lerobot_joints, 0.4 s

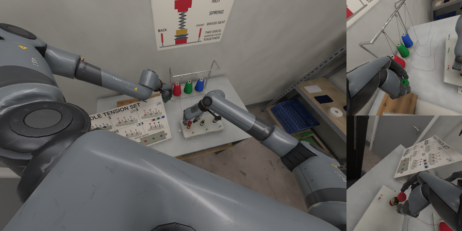R joints 44 31 -67 96 84 -65 -60, 421 40 103, -1 -2 -100, -50 86 -1, 21, tips 17 20 123, 26 72 125, 6 44 75, -13 40 67. L joints 65 81 -105 123 30 -35 84, 487 214 161, -16 -7 -98, -98 15 15, 17, tips 17 -29 124, 25 -62 124, 6 -63 124, -13 -42 56. Torso joints 855. Base. Head 22 62. Camera 110 23 741, 44 17 -88, 37 -93 0
{"right_j1.pos": 44.4, "right_j2.pos": 31.1, "right_j3.pos": -66.5, "right_j4.pos": 95.7, "right_j5.pos": 84.2, "right_j6.pos": -64.9, "right_j7.pos": -60.3, "right_grip.pos": 22, "right_thumb_x.pos": 17.0, "right_thumb_y.pos": 20.5, "right_thumb_z.pos": 123.4, "right_index_x.pos": 25.8, "right_index_y.pos": 72.0, "right_index_z.pos": 124.9, "right_middle_x.pos": 5.6, "right_middle_y.pos": 43.8, "right_middle_z.pos": 75.2, "right_ring_x.pos": -13.1, "right_ring_y.pos": 40.2, "right_ring_z.pos": 67.1, "left_j1.pos": 64.7, "left_j2.pos": 80.8, "left_j3.pos": -104.7, "left_j4.pos": 123.0, "left_j5.pos": 30.1, "left_j6.pos": -35.2, "left_j7.pos": 84.0, "left_grip.pos": 17, "left_thumb_x.pos": 16.9, "left_thumb_y.pos": -29.4, "left_thumb_z.pos": 123.5, "left_index_x.pos": 24.9, "left_index_y.pos": -61.9, "left_index_z.pos": 124.4, "left_middle_x.pos": 5.6, "left_middle_y.pos": -63.3, "left_middle_z.pos": 124.3, "left_ring_x.pos": -13.5, "left_ring_y.pos": -42.0, "left_ring_z.pos": 56.4, "t1.pos": 855.3, "forward.pos": 0.0, "left.pos": 0.0, "turn_left.pos": 0.0, "pan.pos": 21.7, "tilt.pos": 62.0}

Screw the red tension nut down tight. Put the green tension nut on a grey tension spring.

{"right_j1.pos": 44.4, "right_j2.pos": 31.0, "right_j3.pos": -66.5, "right_j4.pos": 95.6, "right_j5.pos": 84.2, "right_j6.pos": -64.9, "right_j7.pos": -60.3, "right_grip.pos": 10, "right_thumb_x.pos": 17.0, "right_thumb_y.pos": 27.7, "right_thumb_z.pos": 123.4, "right_index_x.pos": 25.4, "right_index_y.pos": 63.1, "right_index_z.pos": 125.0, "right_middle_x.pos": 5.6, "right_middle_y.pos": 43.9, "right_middle_z.pos": 75.5, "right_ring_x.pos": -13.1, "right_ring_y.pos": 40.3, "right_ring_z.pos": 67.3, "left_j1.pos": 64.9, "left_j2.pos": 80.8, "left_j3.pos": -104.8, "left_j4.pos": 123.0, "left_j5.pos": 30.3, "left_j6.pos": -35.0, "left_j7.pos": 83.5, "left_grip.pos": 2, "left_thumb_x.pos": 18.5, "left_thumb_y.pos": -42.4, "left_thumb_z.pos": 119.9, "left_index_x.pos": 23.9, "left_index_y.pos": -56.3, "left_index_z.pos": 122.7, "left_middle_x.pos": 5.6, "left_middle_y.pos": -56.4, "left_middle_z.pos": 121.6, "left_ring_x.pos": -13.3, "left_ring_y.pos": -41.6, "left_ring_z.pos": 57.1, "t1.pos": 855.3, "forward.pos": 0.1, "left.pos": 0.0, "turn_left.pos": 0.0, "pan.pos": 21.7, "tilt.pos": 62.0}
